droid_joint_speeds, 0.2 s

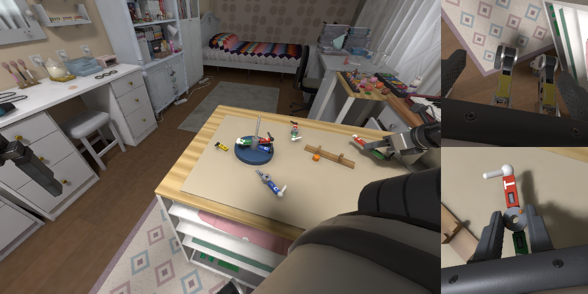R joints 117 133 -105 76 -83 59 -43, 165 -743 65, 61 -21 -76, -32 -95 0, 27. L joints 111 42 -90 112 -71 97 -108, 378 142 229, 0 0 -100, 0 -100 0, 110. Torso joints 351. Base. Head -34 41. Camera 109 -48 442, 62 -43 -66, -57 -82 0

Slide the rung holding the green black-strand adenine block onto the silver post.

[-0.13, -0.24, 0.25, 0.17, 0.46, 0.68, -0.70, 0.81, 0.00, 0.00, 0.00, 0.00, 0.00, 0.00, 0.00, 0.00, 0.000, 0.000, 0.000, 0.00, 0.00, 0.00]
